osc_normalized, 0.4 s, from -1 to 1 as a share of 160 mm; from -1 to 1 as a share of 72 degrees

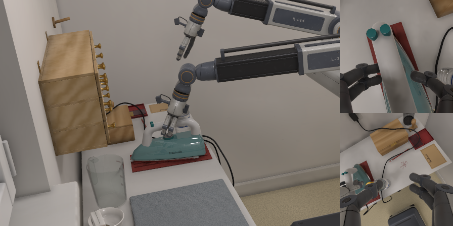R 665 -288 318, 46 -10 -88, -42 -90 -13, 49, tips 0 -34 145, 12 33 146, -12 33 146. L 790 -44 102, 38 -10 -92, -39 -92 -6, 47, tips 0 33 129, 12 -31 130, -12 -32 131. Camera 988 1544 867, -12 -91 -39, -98 18 -11

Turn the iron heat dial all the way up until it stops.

[0.000, 0.000, 0.000, 0.000, 0.000, 0.000, 0.21, 0.000, 0.000, 0.000, 0.000, 0.000, 0.000, 0.000, 0.000, 0.000, 0.005, 0.006, 0.267, 0.003, 0.000, 0.182, 0.26, 0.000, 0.000, 0.000, 0.000, 0.000, 0.000, 0.000, 0.000, 0.000]
